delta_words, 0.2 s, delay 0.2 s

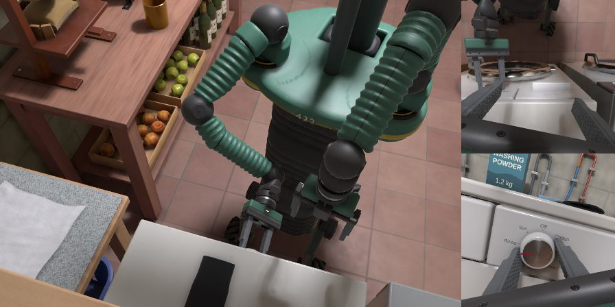R 54 1057 409, -29 1 -96, -85 -46 25, 51. L 204 861 411, 0 100 0, 87 0 -50, 110. Base. Camera 1831, 0 82 58, 100 0 0

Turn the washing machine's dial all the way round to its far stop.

R right 2 tipnear 13 cw 1 tipright 43 close 10 L right 0 tipaway 0 B500500500
